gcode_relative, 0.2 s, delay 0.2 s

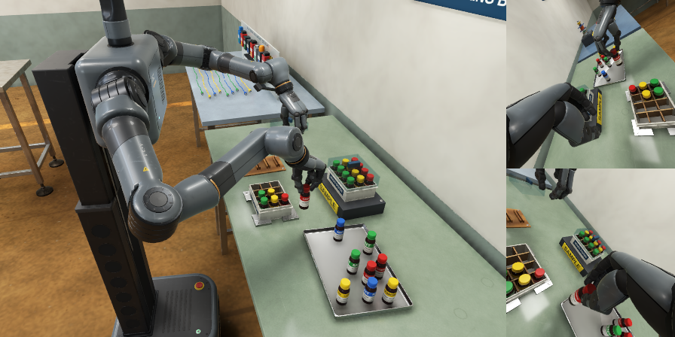R 534 -200 198, 0 0 -100, 86 51 0, 16, tips 17 30 123, 25 62 125, 6 62 124, -14 42 56. L 550 81 232, 0 -1 -100, -57 82 -1, 21, tips 17 -29 123, 25 -66 124, 6 -65 125, -13 -40 66. Base. Camera 298 -980 797, 9 83 -56, 99 -11 -1

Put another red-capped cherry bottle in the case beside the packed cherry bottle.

T1 G91 G1 X-12.9 Y45.5 Z5.8 A0.3 B0.1 C7.1 S0.6
T1 M100 (middle) 0.0 1.4 0.5
T2 G91 G1 X0.0 Y0.0 Z0.0 A0.0 B0.0 C0.0 S20.8
